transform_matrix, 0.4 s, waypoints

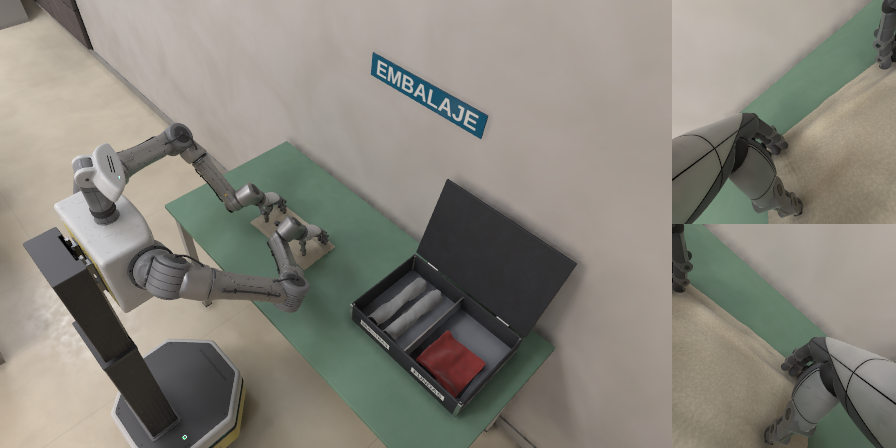R 703 -126 17, 2 -5 -100, 100 1 1, 82, tips 11 3 135, 25 102 136, 6 101 136, -11 101 132. L 700 111 18, 3 5 -100, -100 -1 -3, 72, tips 11 -7 135, 25 -96 138, 6 -95 137, -11 -97 133. Base. Camera -143 -1110 1603, 47 47 -75, 72 -69 2
right matrix: -0.012 1.000 0.015 0.703 0.999 0.012 -0.050 -0.126 -0.050 0.015 -0.999 0.017; gripper: 0.082; thumb: 0.011 0.003 0.135; index: 0.025 0.102 0.136; middle: 0.006 0.101 0.136; ring: -0.011 0.101 0.132
left matrix: 0.012 -1.000 0.029 0.700 -0.999 -0.011 0.049 0.111 -0.049 -0.030 -0.998 0.018; gripper: 0.072; thumb: 0.011 -0.007 0.135; index: 0.025 -0.096 0.138; middle: 0.006 -0.095 0.137; ring: -0.011 -0.097 0.133
base: 0.000 0.000 0.000

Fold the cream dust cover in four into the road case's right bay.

right matrix: -0.012 1.000 0.016 0.706 0.999 0.013 -0.051 -0.127 -0.051 0.015 -0.999 0.012; gripper: 0.104; thumb: 0.008 -0.013 0.132; index: 0.025 0.113 0.134; middle: 0.006 0.114 0.135; ring: -0.011 0.109 0.132
left matrix: 0.012 -1.000 0.024 0.702 -0.999 -0.011 0.050 0.111 -0.050 -0.025 -0.998 0.012; gripper: 0.104; thumb: 0.008 0.016 0.131; index: 0.025 -0.110 0.135; middle: 0.007 -0.111 0.135; ring: -0.011 -0.110 0.131
